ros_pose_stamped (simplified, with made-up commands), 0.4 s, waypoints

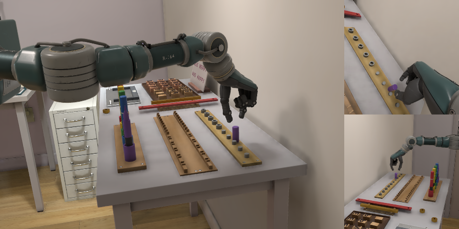R 720 -99 885, 0 1 -100, 84 54 0, 16, tips 15 25 124, 15 68 125, 7 43 74, -9 40 65, -21 39 60. Base. Camera 526 -985 1177, 3 95 -30, 100 -5 -7
pose: {position: {x: 0.7199, y: -0.0995, z: 0.8848}, orientation: {x: -0.479, y: -0.878, z: -0.002, w: 0.003}}
gripper: {position: 0.0156}
thumb: {thumb_x: 0.0149, thumb_y: 0.0251, thumb_z: 0.1243}
index: {index_x: 0.0149, index_y: 0.0682, index_z: 0.1255}
middle: {middle_x: 0.0066, middle_y: 0.0432, middle_z: 0.0741}
ring: {ring_x: -0.0095, ring_y: 0.0400, ring_z: 0.0655}
little: {little_x: -0.0215, little_y: 0.0390, little_z: 0.0597}
base: {forward: 0.0000, left: 0.0000, turn_left: 0.000}

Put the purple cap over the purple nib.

pose: {position: {x: 0.7202, y: -0.1002, z: 0.8487}, orientation: {x: -0.479, y: -0.878, z: 0.002, w: -0.002}}
gripper: {position: 0.0157}
thumb: {thumb_x: 0.0150, thumb_y: 0.0258, thumb_z: 0.1244}
index: {index_x: 0.0147, index_y: 0.0684, index_z: 0.1255}
ring: {ring_x: -0.0095, ring_y: 0.0400, ring_z: 0.0656}
little: {little_x: -0.0212, little_y: 0.0394, little_z: 0.0598}
base: {forward: 0.0000, left: 0.0002, turn_left: 0.000}
